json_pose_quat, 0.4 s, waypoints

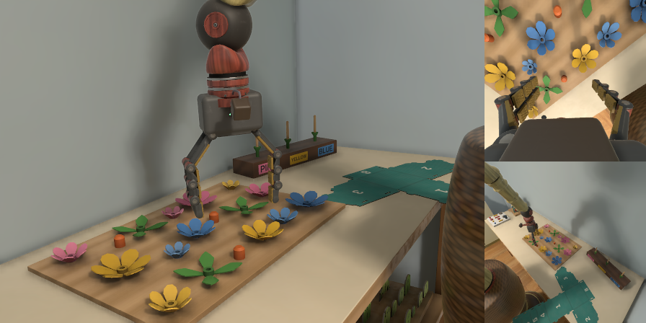R 461 229 100, 0 -2 -100, -50 -87 2, 115. Base. Camera -35 701 350, 69 -68 -26, -71 -70 -5
{"arm": {"position": [0.461, 0.229, 0.100], "rotation": [0.009, 0.966, -0.258, 0.001], "gripper": 0.115}, "base": [0.000, 0.000, 0.000]}

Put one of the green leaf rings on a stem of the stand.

{"arm": {"position": [0.449, 0.305, 0.065], "rotation": [0.002, 0.949, -0.316, 0.000]}}
